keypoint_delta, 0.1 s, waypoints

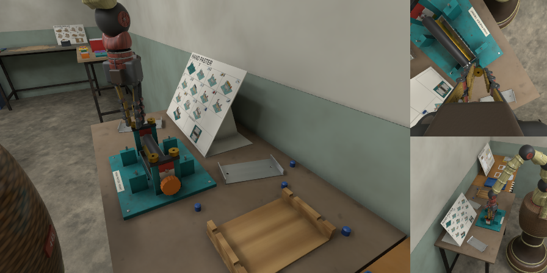R -229 294 646, 0 100 1, -99 0 16, 25. Base. Camera 433, -2 49 87, 100 3 0

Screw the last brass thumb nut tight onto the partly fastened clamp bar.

R500500499507500498491500500 B500500500
